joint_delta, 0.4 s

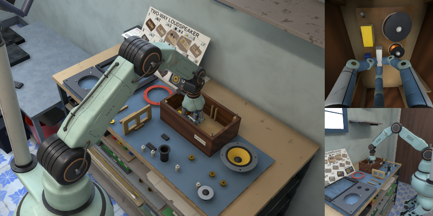R joints -3 45 84 -6 43 39, 568 10 48, 3 -7 -100, 85 -53 6, 9, tips 0 -11 144, 11 7 145, -11 7 145. Torso joints 288. Base. Camera -233 -644 1115, 49 52 -70, 73 -68 0

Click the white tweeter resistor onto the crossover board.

R504510492515500485511t500522485i470483476m528483478 T499 B500500500
